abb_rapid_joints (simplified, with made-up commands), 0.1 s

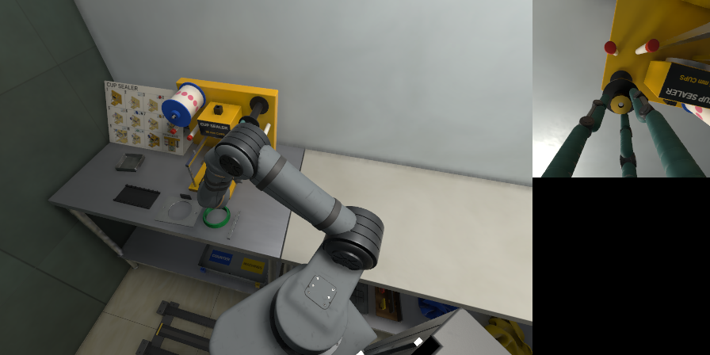R joints 69 -102 55 105 -134 103 72, 635 -160 285, 70 -71 0, 40 40 -83, 45. Torso joints 776. Base. Head -31 48. Camera 7 129 808, 57 -34 -75, -51 -86 0
MoveAbsJ [69.2,-101.5,54.7,104.9,-133.9,103.3,71.9], v10, fine, tool0;
g_MoveTo 45.0;
Set_torso [776.3];
Set_base [0.0,0.0,0.0];
Set_head [-30.7,48.4];

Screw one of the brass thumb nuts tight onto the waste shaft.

MoveAbsJ [64.3,-96.9,53.6,108.9,-134.3,104.5,47.9], v200, fine, tool0;
Set_base [0.1,0.1,0.0];
